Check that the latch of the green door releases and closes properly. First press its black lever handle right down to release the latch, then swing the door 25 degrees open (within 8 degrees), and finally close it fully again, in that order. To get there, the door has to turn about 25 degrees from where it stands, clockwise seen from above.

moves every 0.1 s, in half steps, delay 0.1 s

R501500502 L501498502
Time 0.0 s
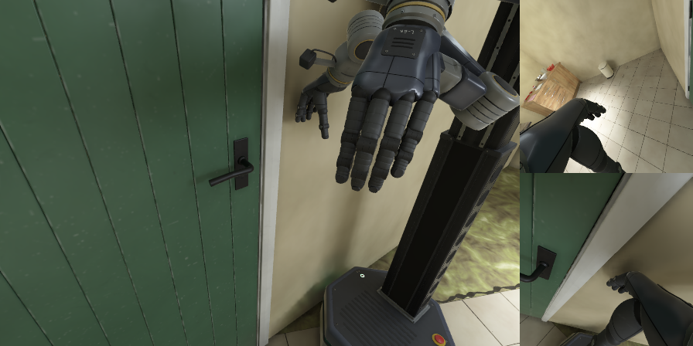C532 R533565410499600497461502592096t515488623i521606624m504606625r487607622l472604602e618542392 L531537321498600501547500588096t515512623i521394624m504394625r487393622l472396602e612498305

R501502502 L501502502
R501510502e496510499 L501510502e498512501
R501522502e497522497 L501520502e498524501
R501532502e497532497 L501530502e499534502
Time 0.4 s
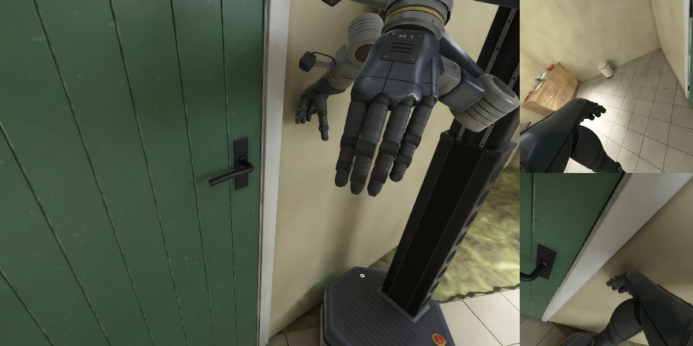C532 R534569410499600497461502592096t515488623i521606624m504606625r487607622l472604602e618545392 L531541321498600501547500588096t515512623i521394624m504394625r487393622l472396602e612501305

R499540502e498540499 L501538502e500540500
R499548502e499544502 L501548502e500546500
R501550502e499546504 L501550502e498548499
R501540502e498540499 L501540502e498542501
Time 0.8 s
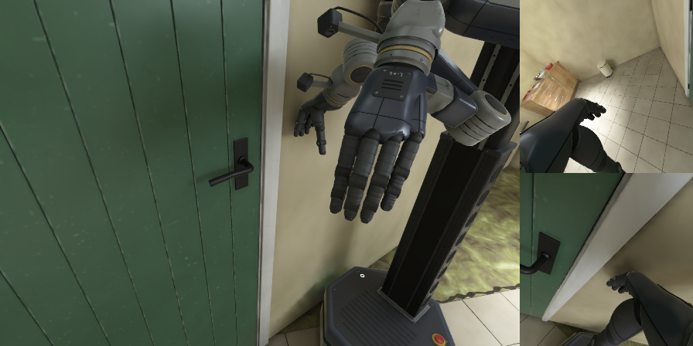C532 R533579410499600497461502592096t515488623i521606624m504606625r487607622l472604602e618554392 L531552321498600501547500588096t515512623i521394624m504394625r487393622l472396602e612511305

R501536502e497538497 L501536504e498538501
R501538502e497540497 L501538502e498540501
R501544502e498544499 L501544502e500544500
R501544502e498544499 L501542502e500544500
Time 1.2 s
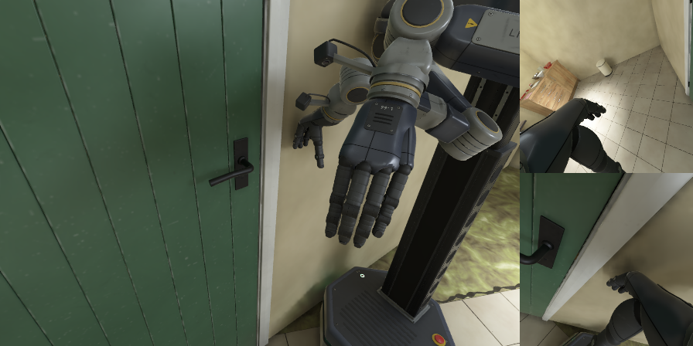C532 R533588410499600497461502592096t515488623i521606624m504606625r487607622l472604602e618563392 L531561321498600501547500588096t515512623i521394624m504394625r487393622l472396602e612520305

R501542502e498542499 L501542502e498544501
R501536502e497538497 L501536502e498542501
R501538502e497538497 L501536502e498542501
R501542502e498542499 L501542502e498542501
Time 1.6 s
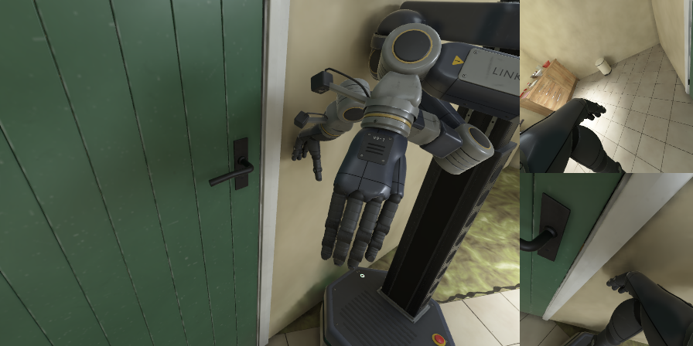C532 R533596410499600497461502592096t515488623i521606624m504606625r487607622l472604602e618573392 L531569321498600501547500588096t515512623i521394624m504394625r487393622l472396602e612529305

R501542502e498542499 L501542502e500542500
R501540502e498542499 L501540502e499542502
R501540502e496540499 L501538502e498542501
R501538502e497538497 L501536502e498540501
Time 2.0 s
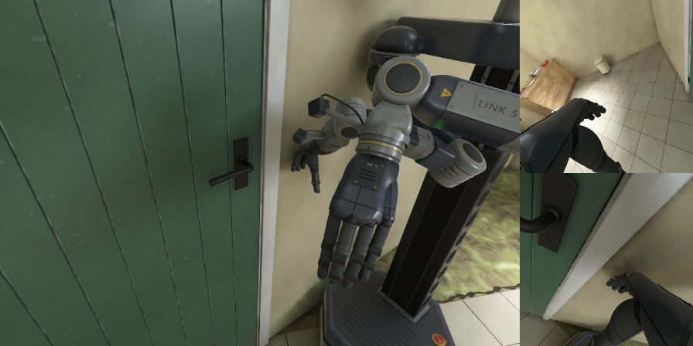C532 R534607410499600497461502592096t515488623i521606624m504606625r487607622l472604602e618582393 L531579321498600501547500588096t515512623i521394624m504394625r487393622l472396602e612538305

R501538502e497540497 L501538502e498542501
R499536502e497540497 L501538502e498540501
R499530502e495534495 L501530502e498536501
R501520502e497524495 L501518502e498524501
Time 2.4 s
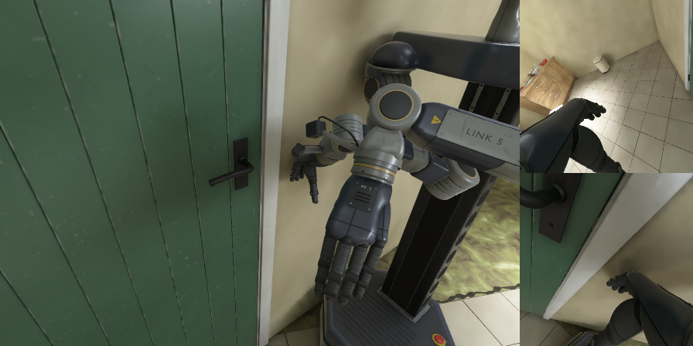C532 R533614410499600497461502592096t515488623i521606624m504606625r487607622l472604602e618590392 L531587321498600501547500588096t515512623i521394624m504394625r487393622l472396602e612547305

R501508502 L501508502
L501500502
hold
hold
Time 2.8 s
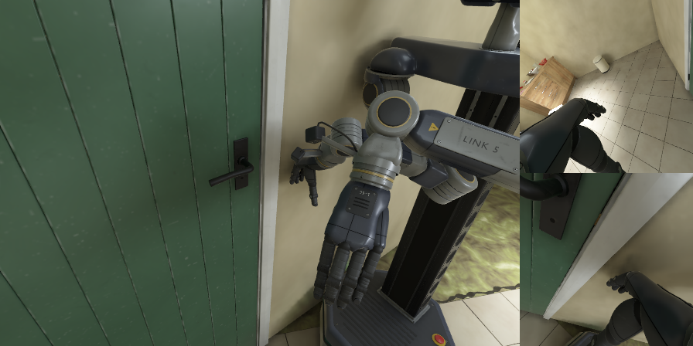C532 R533614410499600497461502592096t515488623i521606624m504606625r487607622l472604602e618592392 L531587321498600501547500588096t515512623i521394624m504394625r487393622l472396602e612548305

hold
R504508499490500497500 L496498515493508504500t500494501i500506501m500507500r500507500l500505503
R507516498481500495500 L489494532488518507500t500489501i500512501m500512500r500512500l500509505
R509522496472502494500 L482490551480530511500t500488501i500513501m500512500r500512500l500509504
R512526495466504495500 L477488562475538516500t500487500i500512500m500512500r500512500l501510504
